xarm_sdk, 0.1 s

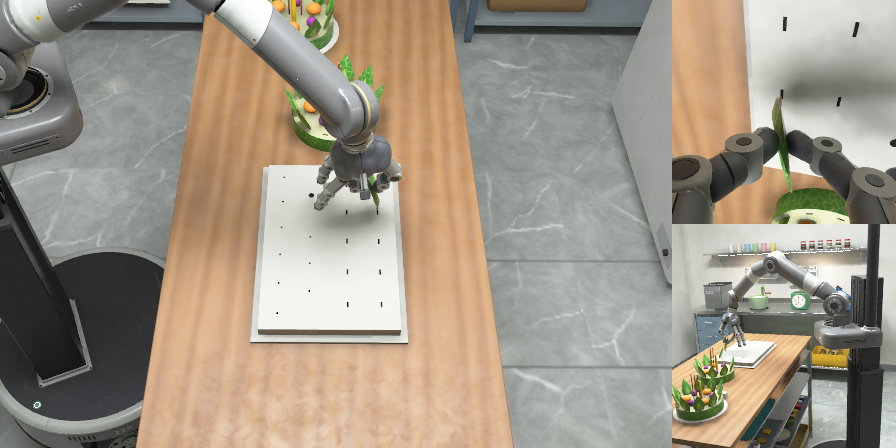R 652 -366 118, 25 11 -96, -90 40 -19, 3, tips 0 -16 175, 30 105 171, 0 10 178, -30 99 174. Base. Camera 183 -1234 1293, 25 55 -80, 92 -40 1
arm.set_servo_cartesian([652.2, -365.6, 118.3, -169.0, 11.6, -111.6])
arm.set_gripper_position(14)
arm.move_thumb(0.0, -15.5, 175.4)
arm.move_index(30.3, 105.2, 171.4)
arm.move_middle(0.0, 10.4, 177.7)
arm.move_ring(-30.3, 99.5, 174.5)
base.move(0.0, 0.0, 0.0)

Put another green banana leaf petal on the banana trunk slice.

arm.set_servo_cartesian([652.3, -365.8, 120.5, -169.1, 11.6, -111.6])
arm.set_gripper_position(1)
arm.move_thumb(0.0, -8.1, 172.6)
arm.move_index(30.3, 98.8, 174.6)
arm.move_middle(0.0, -0.4, 173.0)
arm.move_ring(-30.3, 97.1, 175.5)
